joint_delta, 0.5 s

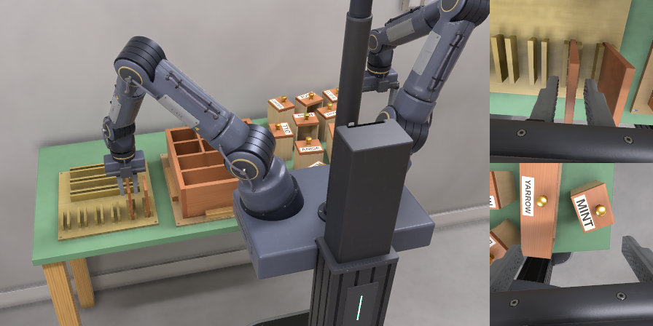R joints 6 3 5 126 -26 53 14, 320 -256 245, 0 0 -100, 1 -100 0, 110. L joints 59 29 12 107 -35 34 -22, 310 500 88, 0 0 -100, -1 -100 0, 28. Torso joints 576. Base. Camera -1039 509 1147, 78 -21 -59, -26 -97 0

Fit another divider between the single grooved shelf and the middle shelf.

L501500501499501501499472 B500500500
